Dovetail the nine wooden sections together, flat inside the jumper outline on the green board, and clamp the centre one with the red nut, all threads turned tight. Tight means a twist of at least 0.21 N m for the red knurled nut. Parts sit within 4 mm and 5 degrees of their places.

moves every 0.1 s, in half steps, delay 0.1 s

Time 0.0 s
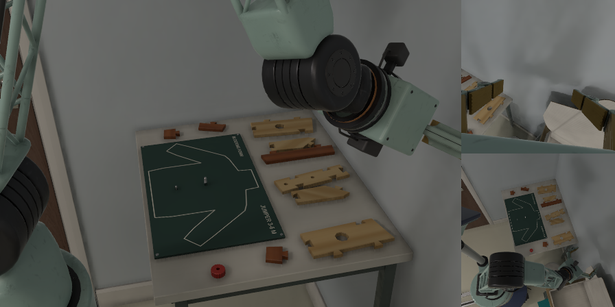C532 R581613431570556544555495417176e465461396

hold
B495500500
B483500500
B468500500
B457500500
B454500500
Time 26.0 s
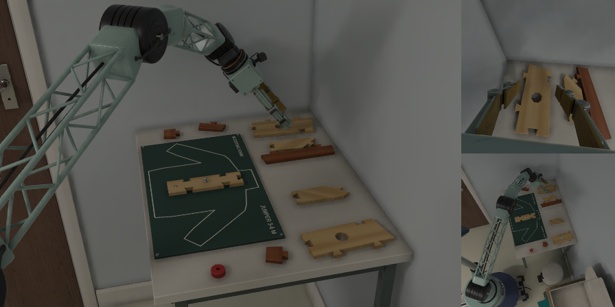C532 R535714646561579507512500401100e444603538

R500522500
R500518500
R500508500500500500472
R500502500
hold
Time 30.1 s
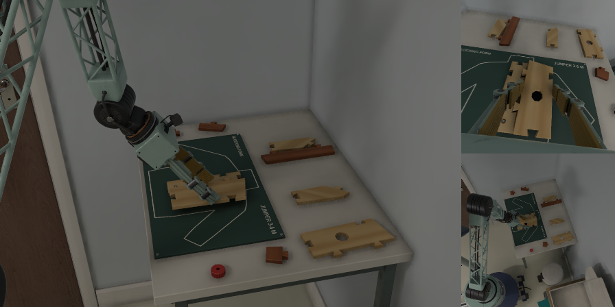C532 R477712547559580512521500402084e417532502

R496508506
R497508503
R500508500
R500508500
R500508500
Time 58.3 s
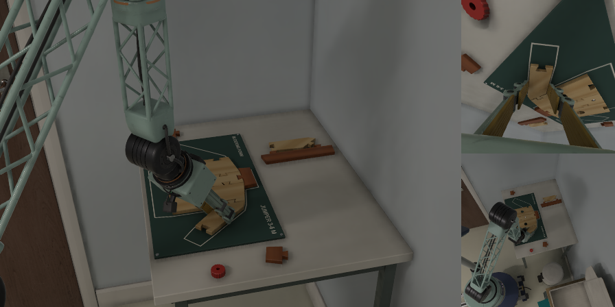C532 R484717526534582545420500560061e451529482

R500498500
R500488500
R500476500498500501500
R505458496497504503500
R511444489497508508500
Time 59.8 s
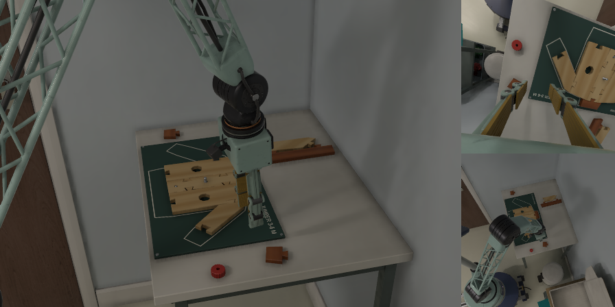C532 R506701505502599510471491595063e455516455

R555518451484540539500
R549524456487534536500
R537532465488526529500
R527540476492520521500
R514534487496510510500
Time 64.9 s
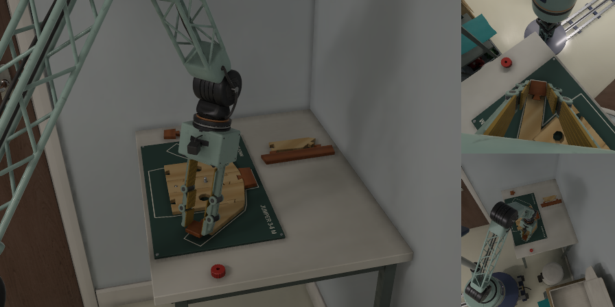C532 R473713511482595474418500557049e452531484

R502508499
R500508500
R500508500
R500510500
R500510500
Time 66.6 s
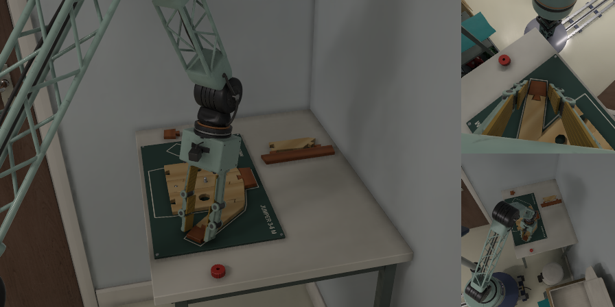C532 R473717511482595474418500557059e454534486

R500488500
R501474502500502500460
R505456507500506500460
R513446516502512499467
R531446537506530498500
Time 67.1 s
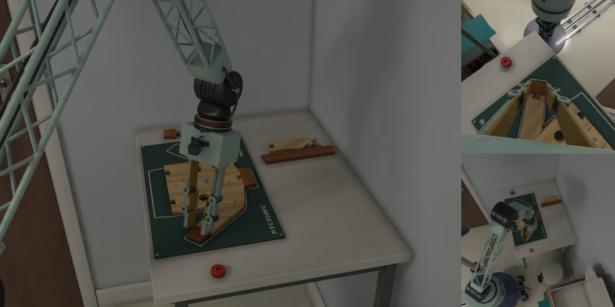C532 R474710513482595475420500560027e452529481

R548458558507548495500
R562472574509560496500
R566484583512566497500
R572494587512568497500
R573500591513570499500
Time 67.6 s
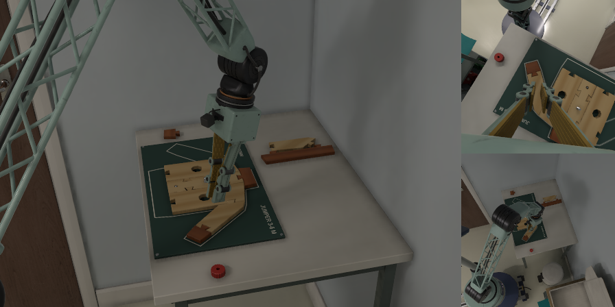C532 R486701528478597490452498588015e456529478

R573504591515570500500
R574502593516570502500
R574502592515570505500
R575504594516570506500
R575504596517570508500
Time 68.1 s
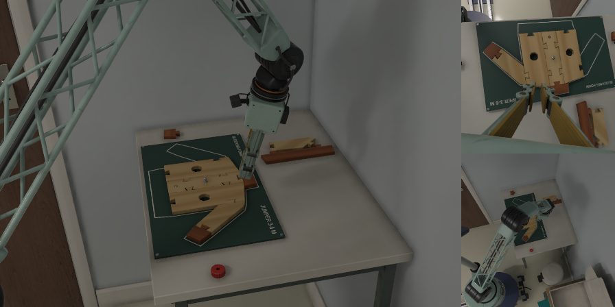C532 R506701553477596512515491598015e467538480

R576504598515568511500
R578504597516568513500
R576504598519568514500
R577504600520568517500
R576510598519566520500
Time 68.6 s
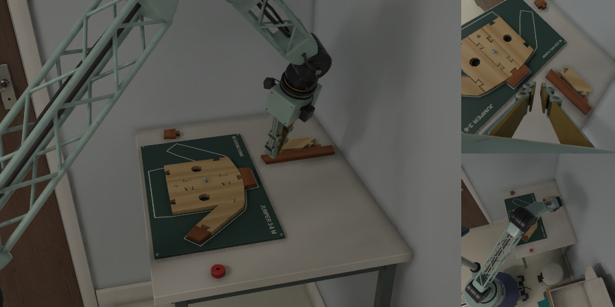C532 R526702579480592535572489569015e478550484

R571516590519558518500
R560522579518550516500
R545530559515538511500
R531536541514526507500
R516530522510516502500
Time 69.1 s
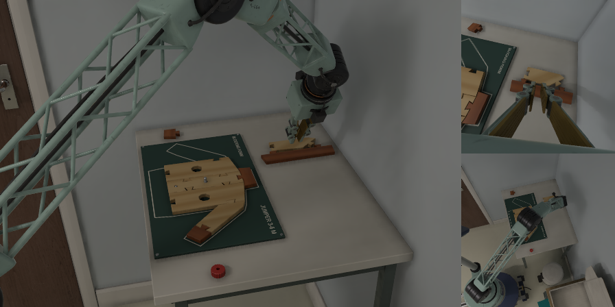C532 R543707601486584552597501525015e488567491

R508524508
R501512502
hold
hold
hold
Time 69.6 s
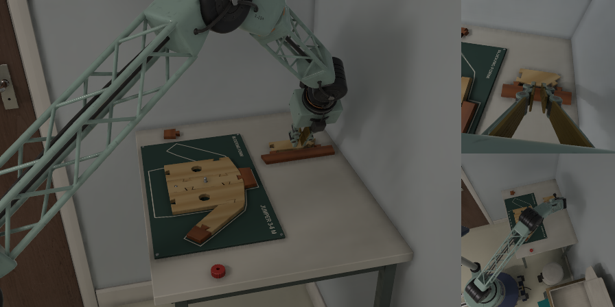C532 R545711603488582556598501520015e488569492

R500512500502500499500
R500524500
R500528500
R500524500
R500516500
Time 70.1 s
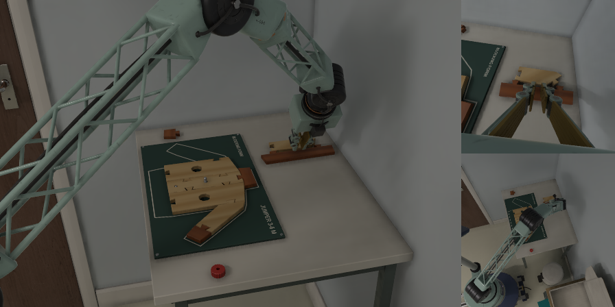C532 R545715603488582556598500520015e489571492

R501510502
R500506500
hold
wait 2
R501506493
R503506486
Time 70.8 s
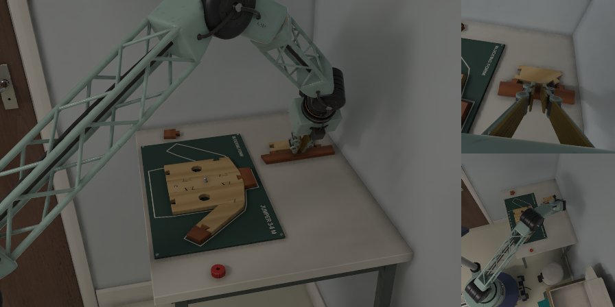C532 R545717603488582557598500520015e490572493

R504506483
R503506486
R504506483
R504506483
R502506488
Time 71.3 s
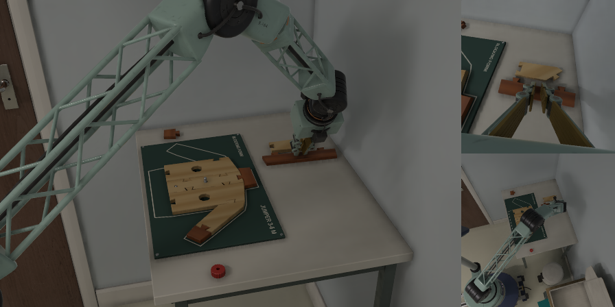C532 R546717599488581557598500520015e491570490

hold
R499496498
R500484500
R500470500
R502466499
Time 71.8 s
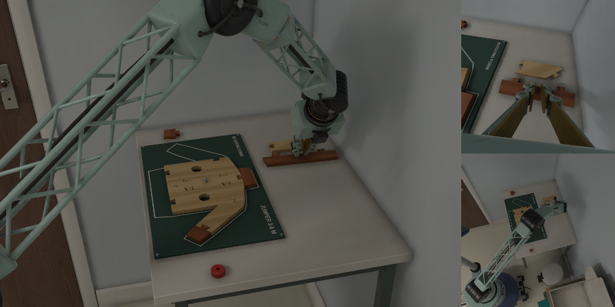C532 R546716598488582557598500520015e490569489

R502478499
R500494500500500500500
hold
R500500500
hold
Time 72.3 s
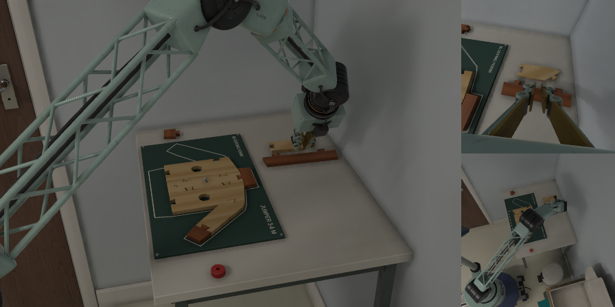C532 R546711598489582557598500520015e489566488

hold
R500490500499498498540
R500478500498494496540
R500470500497484493540
R502470499496470486500
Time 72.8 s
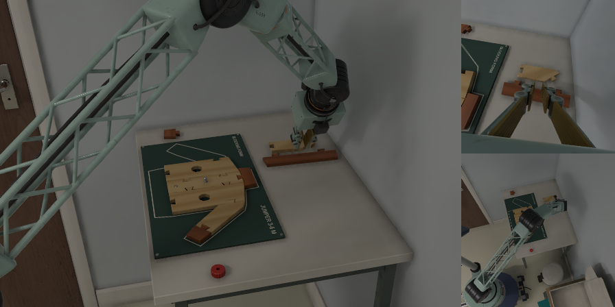C532 R546709598489582556598498522027e489565488

R502474499494458481500
R502476499491450478500
R503486501487444475500
R503492501486442473500
R499496503487442475500
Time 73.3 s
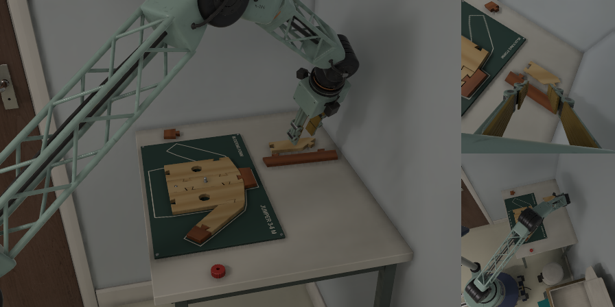C532 R547702597484589543575483564056e487567491

R499498503485442474500
R501500502483444475500
R499504503481444475500
R499510503479444476500
R497512503477448477500
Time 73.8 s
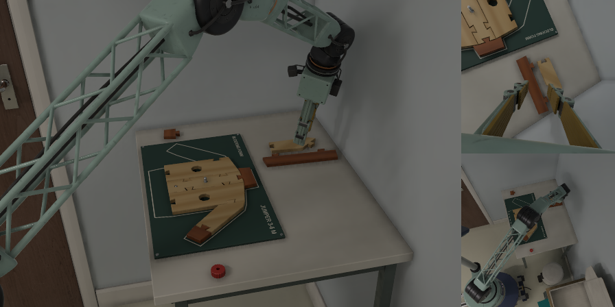C532 R547701598487596524532481593056e484573498

R494518502478454479500
R496524502479460481500
R496532502483470485500
R497540503487480490500
R498536501493490494500
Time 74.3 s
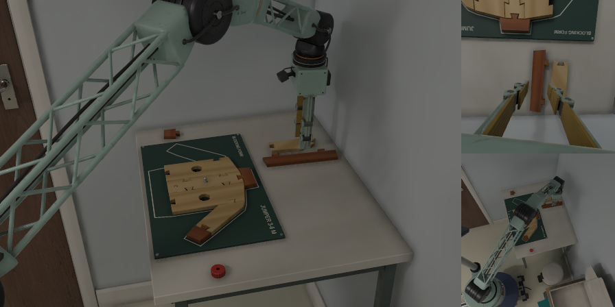C532 R546706598497600503490496599056e479581509

R498522501
R500510500
R500504500
hold
hold
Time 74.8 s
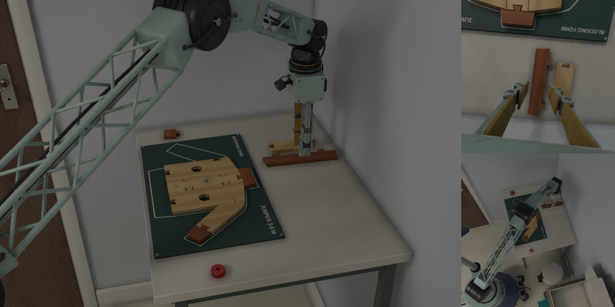C532 R546712598500600500486500599056e478585511

R500504500
R500510500
R500518500
R498524501
R498526501
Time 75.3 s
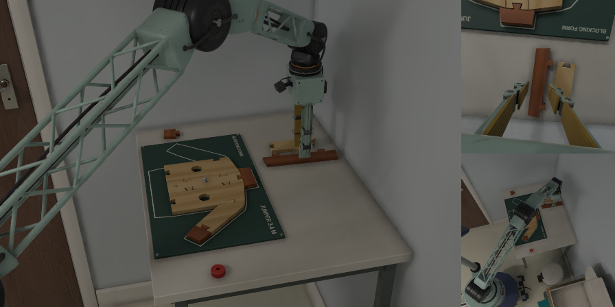C532 R546714598500600500486500599056e479586511

R500522500
R500514500
R500510500500500500472
hold
hold
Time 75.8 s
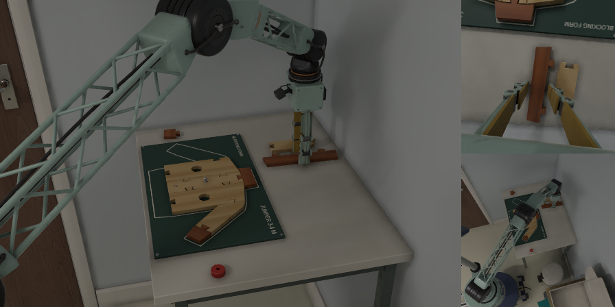C532 R546719598500600500486500599054e479588512

hold
hold
hold
R500498500
R500490500
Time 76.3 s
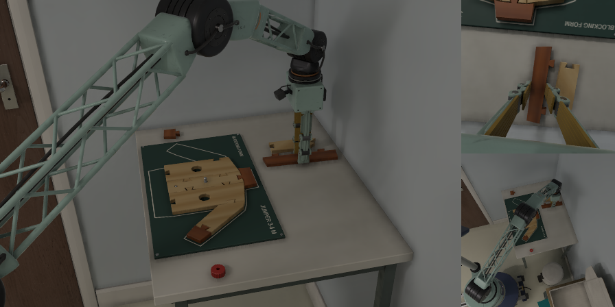C532 R546719598500600500486500599040e479588512

R500478500
R495460498500502500500
R484448494500506500500
R461444486498516501500
R436454477498526501500
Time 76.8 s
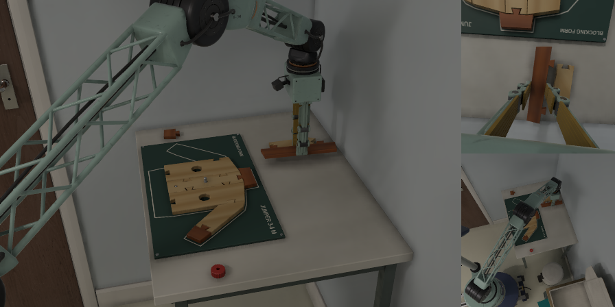C532 R542709597500600501492499600040e476578509

R412468468498536501500
R397478461498542501500
R391488459496544502500
R392494461495544504500
R394496460496544506500
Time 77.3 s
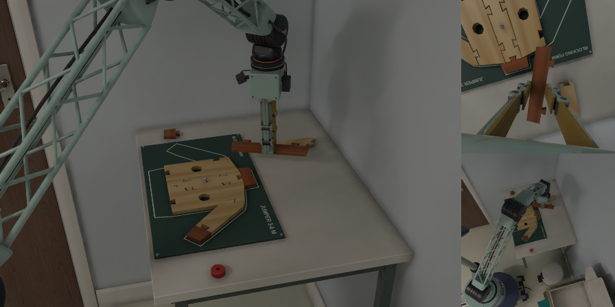C532 R518704588502600501526498597040e463558504

R393498458498544505500
R391498459497546503500
R391500459497546503500
R394500460495544504500
R394500460498544505500
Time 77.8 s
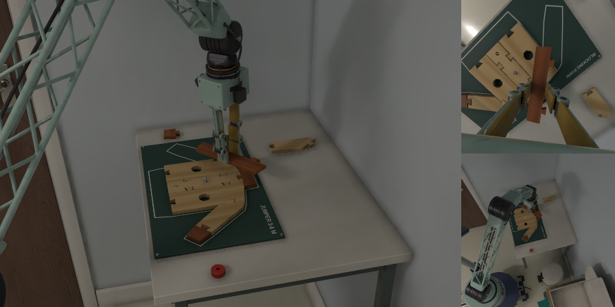C532 R489704576502600501564498576040e446541499

R392498461498544505500
R391500459497544503500
R395504462497544503500
R397508463498542505500
R410512467498538505500
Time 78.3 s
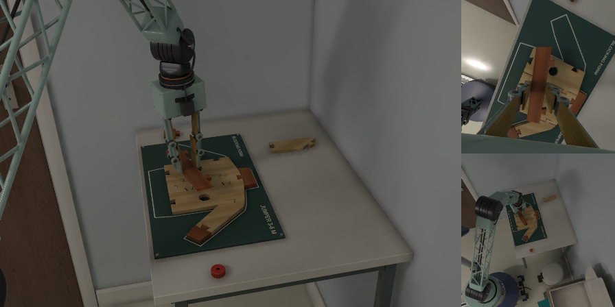C532 R460704565502600501590498543040e430530495

R424518474497532503500
R444526480497522503500
R462530488497514503500
R482528493500508504500
R495518498
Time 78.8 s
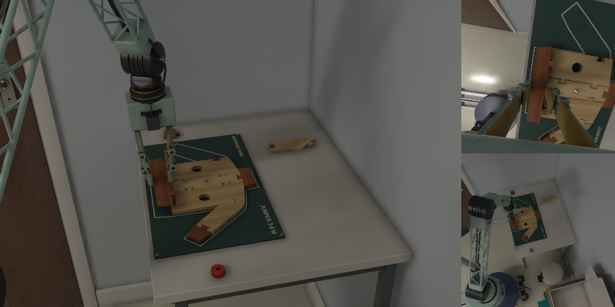C532 R444711559501600500598499521040e421528496

R500508500
R500504500
hold
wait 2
R501502502
R501506502
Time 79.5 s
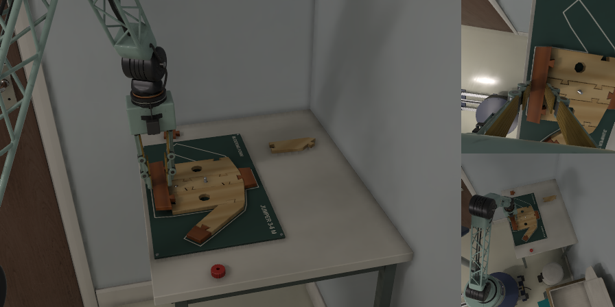C532 R444712559500600500598500521040e422530497

R501510502500502500500
R500510500
R500510500
R500510500
hold
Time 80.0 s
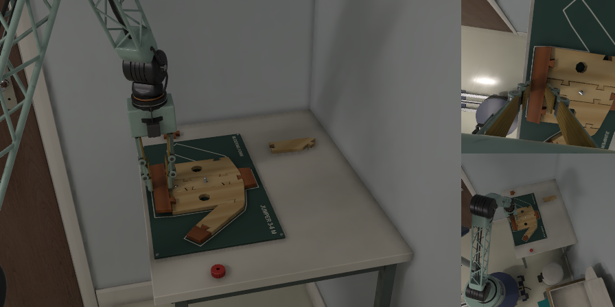C532 R444715559500600500598500520040e423531499

hold
hold
hold
R500500500500500500510
R500500500500500500507
hold
